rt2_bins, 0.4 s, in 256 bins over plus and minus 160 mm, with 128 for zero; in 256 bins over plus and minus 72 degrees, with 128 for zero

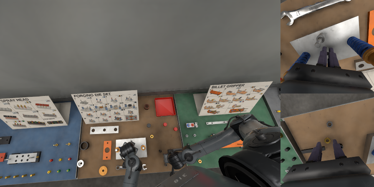R 36 -153 42, 0 0 -100, 42 91 0, 38. L 203 51 50, 0 -1 -100, 82 58 -1, 11. Base. Head -29 69. Camera 209 -27 995, 32 -18 -93, -48 -88 0

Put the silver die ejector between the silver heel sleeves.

0 128 128 128 128 128 128 152 128 128 126 128 128 129 118 128 128 128 128 128
